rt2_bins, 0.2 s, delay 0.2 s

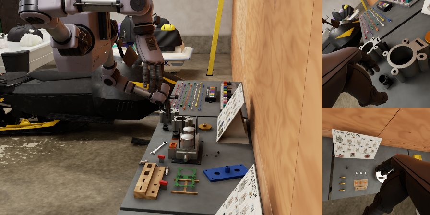R 377 -456 1452, -40 23 -89, 71 -54 -46, 96, tips 15 -12 123, 26 105 124, 5 106 125, -16 106 122, -40 102 103. L 290 583 926, 1 -1 -100, 7 -100 1, 50, tips 15 -14 125, 23 -79 125, 5 -79 125, -11 -40 66, -27 -37 59. Base. Camera 614 -1584 1753, -16 93 -33, 99 16 -2

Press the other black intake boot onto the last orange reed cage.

0 128 128 128 128 128 128 0 128 128 128 128 128 128 128 128 128 128 128 128 128 128 128 125 135 106 127 128 129 122 128 128 128 128 128 128 128 128 128 128 128 128 128 128 128 128 128 128
